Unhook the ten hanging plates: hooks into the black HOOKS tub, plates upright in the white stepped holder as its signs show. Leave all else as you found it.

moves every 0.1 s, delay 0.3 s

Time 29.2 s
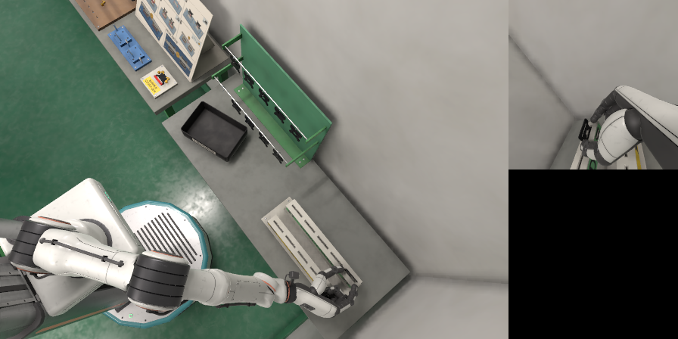C573 R576770237576541550557497418027t522533676i522601678m509562600r486557588l470555579e455662242

R474488542r500501502l500501502
R473487545500499500500r499501502
R473487545l500501502
R473487545500499500500
R472486546r500500501
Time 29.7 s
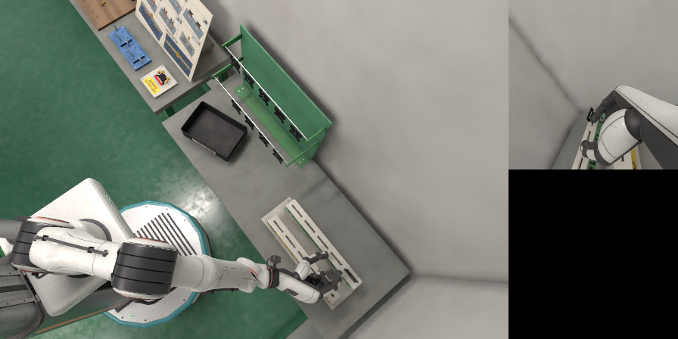C573 R563765250575542551557497418028t522533676i522601678m509562605r486556592l470555583e451653248

R471486546
R472487545
R472487545
R472486546
R472487546501498500500
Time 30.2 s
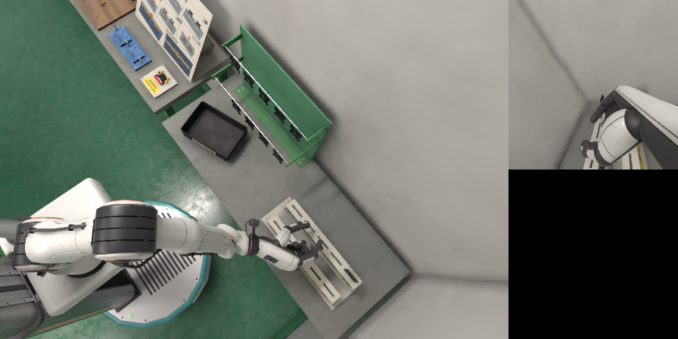C573 R547759274575542551557497418028t522532676i522601678m509562605r486557594l469556585e445642263

R472487546
R473487545500499500500
R473486545
R472486546
R473487547501499501500
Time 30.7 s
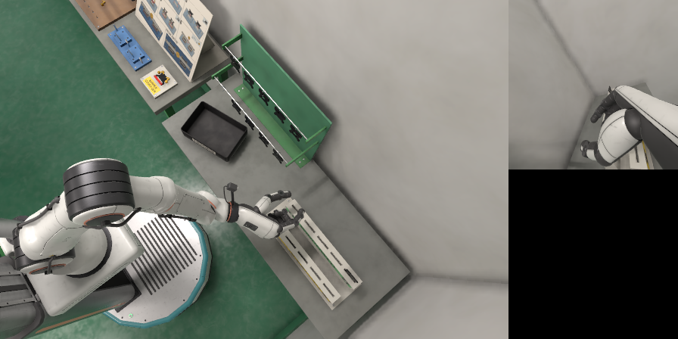C573 R532752298575542551558498418028t522532676i522601678m509562605r486557594l469556585e435633279

R474488546
R474487547500498500500
R475487547
R476486548
R476487547
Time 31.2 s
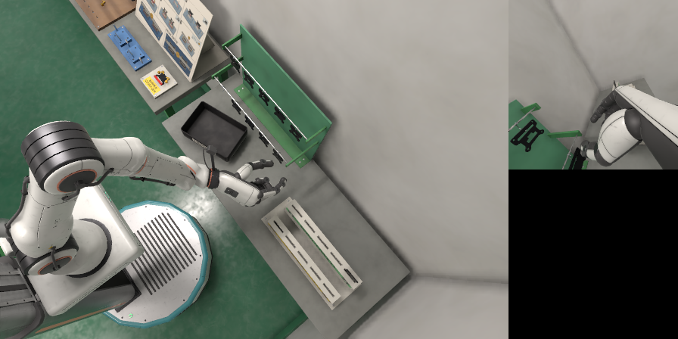C573 R517745322574543551558498418028t522532676i522601678m509562605r486557594l469556585e421627292

R477487548
R478487548
R478487549
R478487549
R479487549
